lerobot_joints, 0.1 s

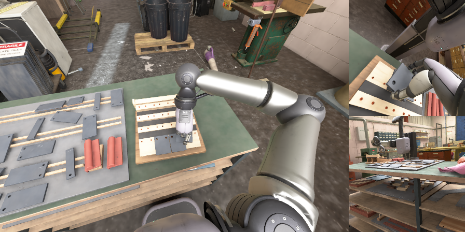R joints 99 55 93 117 -54 -98 -97, 349 -116 931, 20 -1 -98, -93 30 -19, 47, tips 12 -1 105, 13 79 105, 5 38 53, -8 35 47. Torso joints 681. Base. Head -14 53. Camera 123 -20 1346, 59 -15 -80, -25 -97 0
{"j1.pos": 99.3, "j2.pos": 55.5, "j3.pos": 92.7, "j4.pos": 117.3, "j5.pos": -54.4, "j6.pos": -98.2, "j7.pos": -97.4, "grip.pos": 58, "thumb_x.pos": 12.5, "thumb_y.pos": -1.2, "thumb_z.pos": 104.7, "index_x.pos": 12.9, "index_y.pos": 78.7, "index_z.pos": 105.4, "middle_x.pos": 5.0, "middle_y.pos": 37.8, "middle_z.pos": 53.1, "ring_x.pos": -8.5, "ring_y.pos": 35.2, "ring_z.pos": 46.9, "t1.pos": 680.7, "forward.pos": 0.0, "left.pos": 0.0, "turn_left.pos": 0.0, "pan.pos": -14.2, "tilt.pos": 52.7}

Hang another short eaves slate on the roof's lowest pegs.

{"j1.pos": 96.7, "j2.pos": 59.7, "j3.pos": 90.9, "j4.pos": 122.1, "j5.pos": -60.4, "j6.pos": -102.4, "j7.pos": -108.8, "grip.pos": 39, "thumb_x.pos": 12.8, "thumb_y.pos": 11.5, "thumb_z.pos": 105.6, "index_x.pos": 13.3, "index_y.pos": 65.8, "index_z.pos": 106.2, "middle_x.pos": 5.0, "middle_y.pos": 37.9, "middle_z.pos": 53.1, "ring_x.pos": -8.5, "ring_y.pos": 35.3, "ring_z.pos": 46.8, "t1.pos": 680.5, "forward.pos": 0.0, "left.pos": 0.2, "turn_left.pos": 0.0, "pan.pos": -14.2, "tilt.pos": 52.7}
